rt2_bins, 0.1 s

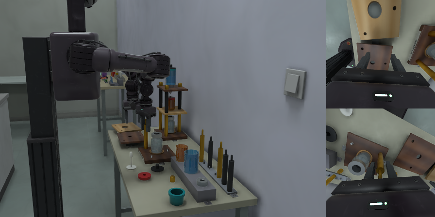R 370 120 130, 0 0 -100, -46 89 0, 32. L 342 347 112, 0 0 -100, 100 1 0, 61. Base. Camera 56 -1367 602, 26 94 -23, 97 -26 1

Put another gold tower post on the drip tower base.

0 128 128 130 128 128 128 182 128 128 128 128 128 128 115 128 128 128
